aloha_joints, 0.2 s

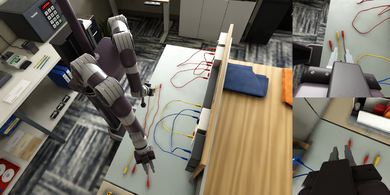R joints 25 41 41 85 35 -29 -7, 476 -455 116, 40 -50 -77, -81 -59 -4, 23. L joints -53 55 17 94 146 -51 -10, 310 17 123, 6 64 -77, 100 -6 3, 23. Torso joints 867. Base. Camera 611 -561 1031, -29 47 -84, 92 36 -12
[-0.925, 0.955, 0.298, 1.639, 2.555, -0.894, -0.169, 0.24, 0.442, 0.719, 0.722, 1.484, 0.604, -0.510, -0.121, 0.24, 0.867, 0.000, 0.000, 0.000]

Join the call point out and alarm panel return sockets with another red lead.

[-0.892, 0.969, 0.304, 1.639, 2.660, -0.895, -0.140, 0.24, 0.425, 0.792, 0.652, 1.475, 0.818, -0.527, -0.239, 0.24, 0.867, 0.000, 0.000, 0.000]
